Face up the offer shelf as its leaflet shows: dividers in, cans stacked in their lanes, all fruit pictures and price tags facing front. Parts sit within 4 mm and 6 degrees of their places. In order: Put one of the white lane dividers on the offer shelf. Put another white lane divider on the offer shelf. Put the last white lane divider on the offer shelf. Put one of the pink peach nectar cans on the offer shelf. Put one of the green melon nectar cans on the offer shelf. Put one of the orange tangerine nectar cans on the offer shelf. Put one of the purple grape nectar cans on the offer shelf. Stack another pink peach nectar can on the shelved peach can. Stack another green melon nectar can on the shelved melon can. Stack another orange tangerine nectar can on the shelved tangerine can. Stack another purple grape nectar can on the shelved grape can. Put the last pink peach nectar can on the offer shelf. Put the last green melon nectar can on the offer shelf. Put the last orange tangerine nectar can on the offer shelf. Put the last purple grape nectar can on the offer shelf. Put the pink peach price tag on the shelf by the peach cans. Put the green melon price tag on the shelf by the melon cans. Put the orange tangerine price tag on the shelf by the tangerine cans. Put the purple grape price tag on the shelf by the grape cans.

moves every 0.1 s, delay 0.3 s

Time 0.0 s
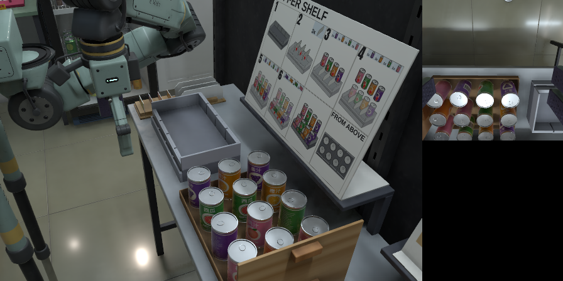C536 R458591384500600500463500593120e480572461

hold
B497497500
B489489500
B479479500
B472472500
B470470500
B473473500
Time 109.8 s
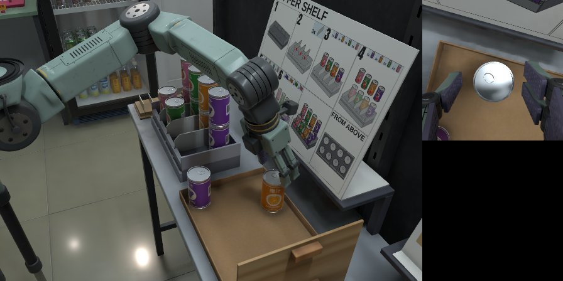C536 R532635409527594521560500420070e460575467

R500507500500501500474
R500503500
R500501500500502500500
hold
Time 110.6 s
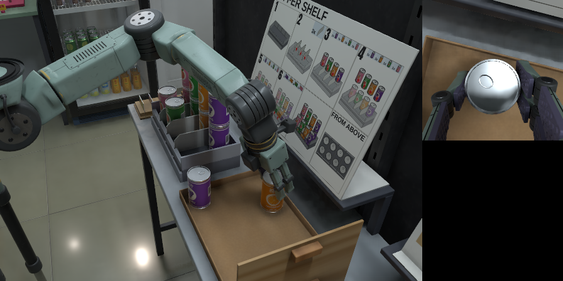C536 R532642408528594520558500419052e461578468

R491456505499505500490
R480456512500509500500
R466463521501514500500
R454469528500517500500e455492542
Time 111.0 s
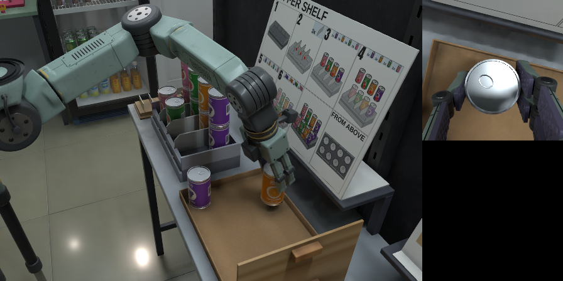C536 R531631409528594519556500417051e458573469

R447475533500519500500e447500547
R445479534500520501500e444507544
R445480533501522501500
R445479534500523501500
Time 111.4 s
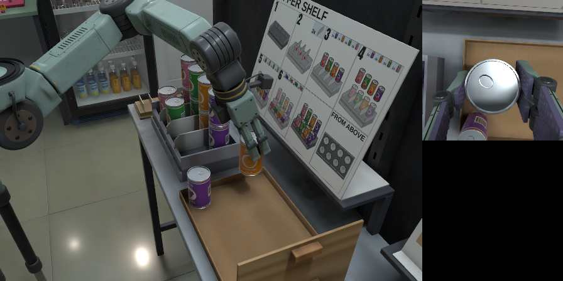C536 R514617419533594512536499407051e440569485

R447478537500523501500
R450478540500523501500
R459478545501522501500e449533520
R468479550500521501500e450525513
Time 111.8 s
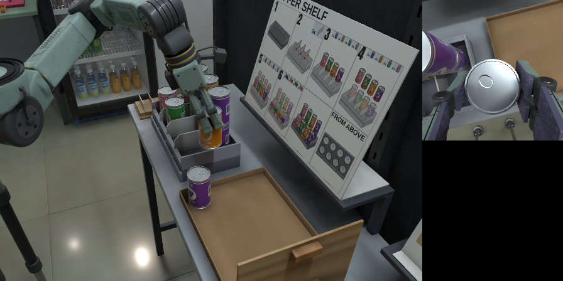C536 R489607435535594500500500400051e415576500

R485487550500519501500e460515507
R498496547500517501500e468506503
R504517531500515501500e479509502
R503537515501513500500e486521503
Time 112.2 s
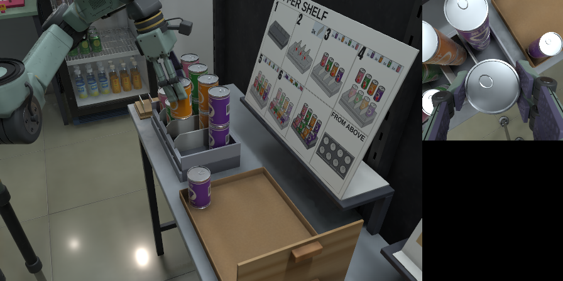C536 R478601452533594491475500403051e394587506

R500552505501512499500
R500558501500511499500
R500548500500507500500
R499534499
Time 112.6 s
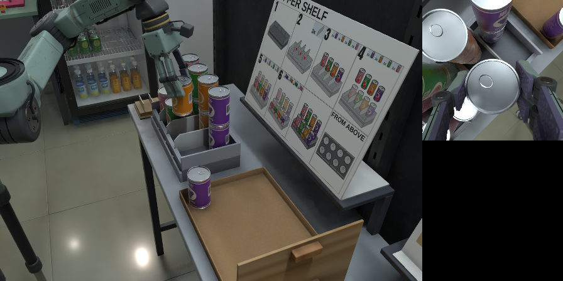C536 R479614461530594485456500410051e387595507

R499516500
R499505500500500500500
hold
hold
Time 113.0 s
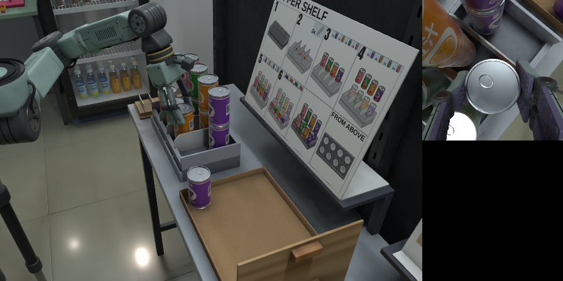C536 R479629461529594483450500413051e385606507

R500503500
R501507499
R500508499
R500505500
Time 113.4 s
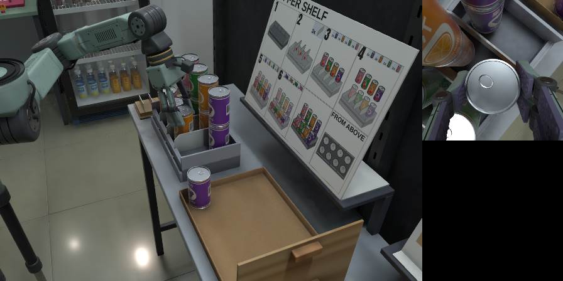C536 R479630461529594483450500413051e384606507

R500502501
R500501500500500500514
R500501500500500500511
hold
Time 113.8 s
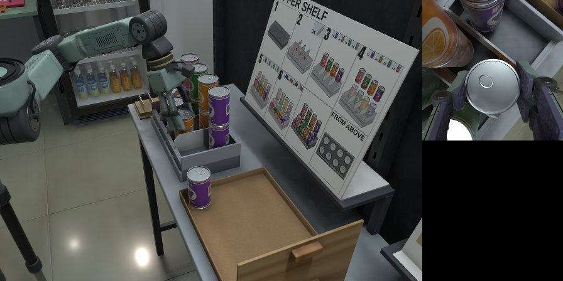C536 R479633461529594483450500413051e384607507

hold
hold
hold
R500483500
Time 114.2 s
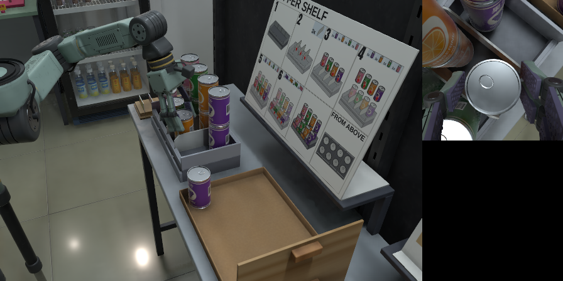C536 R479633461529594483450500413062e384608507

R500464500
R500447500500497500500
R500440499500495500500
R501443497500495500500
R502457493500496500505
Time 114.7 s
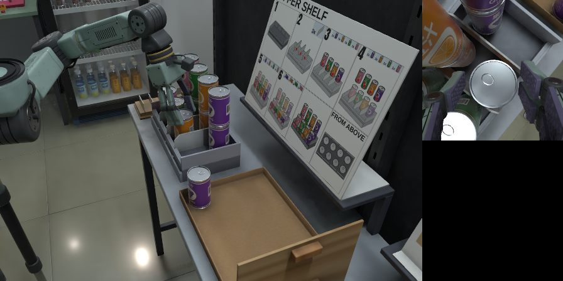C536 R479620461530594483451500413062e386600507

R505480479500495500500
R508500463500494500504
R511519451500493501500
R512529446500493500500
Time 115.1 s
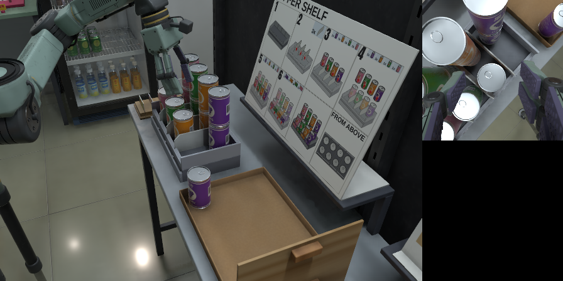C536 R479602459531594485457500410064e391586506

R512534443499493500500e538491493
R512534443499493500503
R512534445499493500500
R511535448500494499500
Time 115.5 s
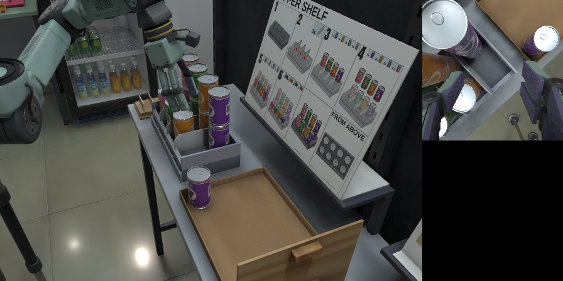C536 R484611438532594489466501406066e404580503

R508530461500495499500
R504524476
R502514489
R501505496499500500500
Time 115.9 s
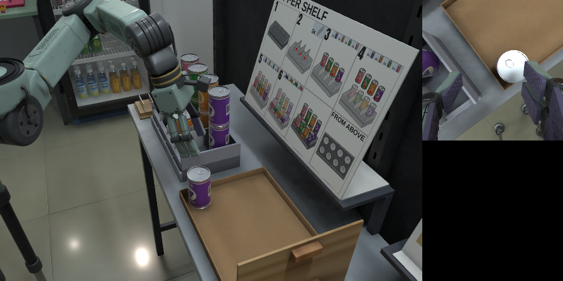C536 R489625416533594493475501403069e422574496

hold
hold
R500512501500505500500
R500524500500509500500
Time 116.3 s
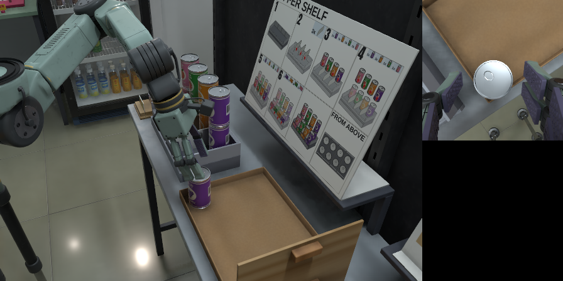C536 R490630412533594493477500403069e425574495

R500528500500507500500
R500523500
R500515500
R500508500499500499474
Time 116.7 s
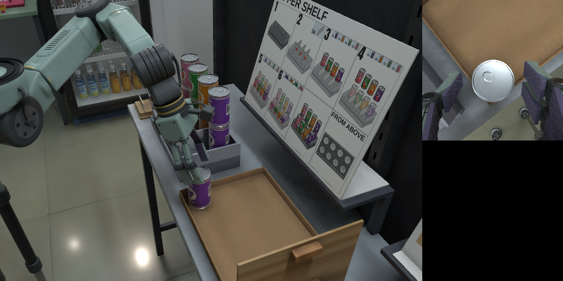C536 R490636412532594490470500405069e425579497

R500503500500501499500
R500501500500502500500
hold
hold
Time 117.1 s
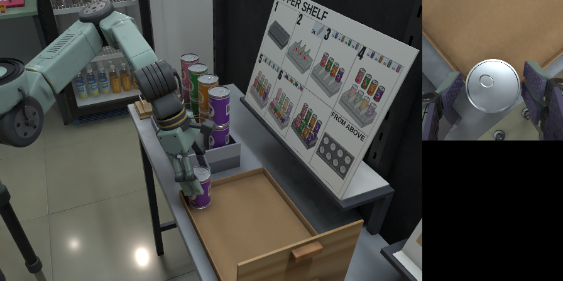C536 R490641412533594489469500405068e425581497

hold
hold
hold
R499484500
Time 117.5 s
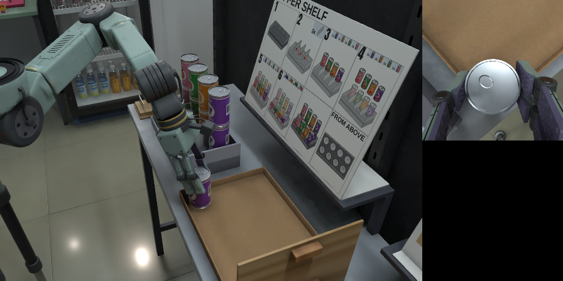C536 R490642412532594489467500406051e426582497

R499466502
R499453509500502500500
R498448519500504500500e480492505
R497450532500505500500
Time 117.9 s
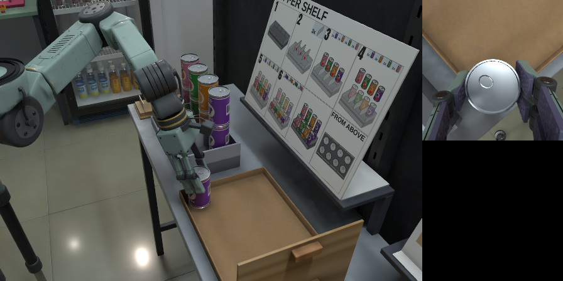C536 R490637412532594489467500406051e424579497

R495452542500505500500
R494456548500506500500
R494460549500506500500
R495472544500505500500
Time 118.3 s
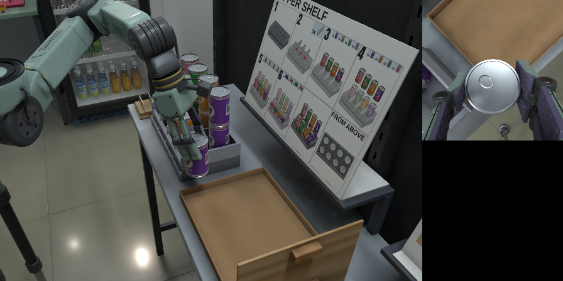C536 R489617422531594487462500408051e413577500

R495487537500504500500
R497510522501504500500
R499531510501503500500
R500549503501503500500
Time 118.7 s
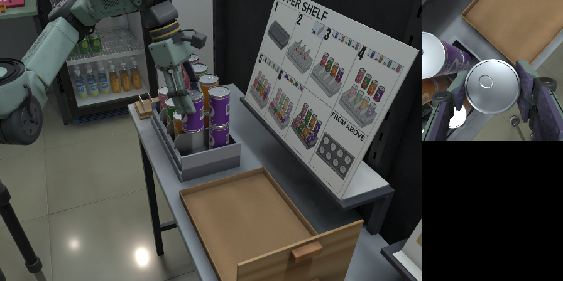C536 R486603442530594484454499411051e402581504

R500554501500503500500
R500547499
R499532499500501500500
R499516500
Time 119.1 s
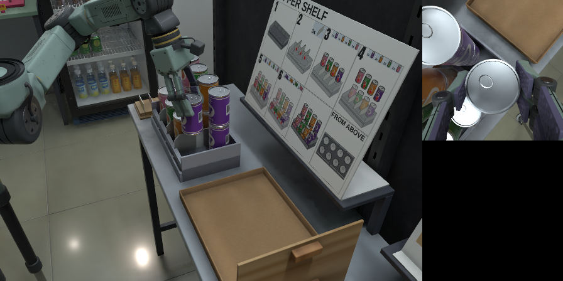C536 R485618444529594483450500413051e399592506

hold
hold
hold
R500503500500501500500
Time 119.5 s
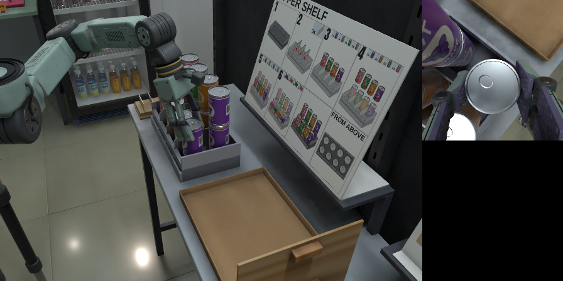C536 R485630444529594483449500414051e397597507

R501506499
R501507499500501500500e501508501
R500505500
hold
R500502500500500500514
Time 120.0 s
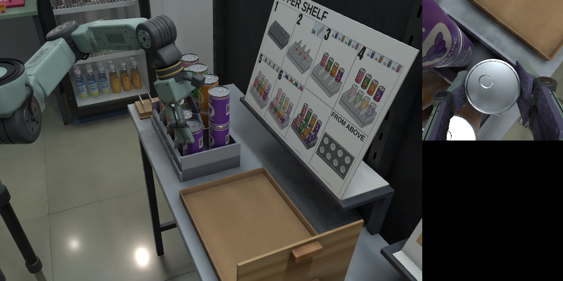C536 R486631444529594482448500414051e398598507

R500501500500500500512
hold
hold
hold
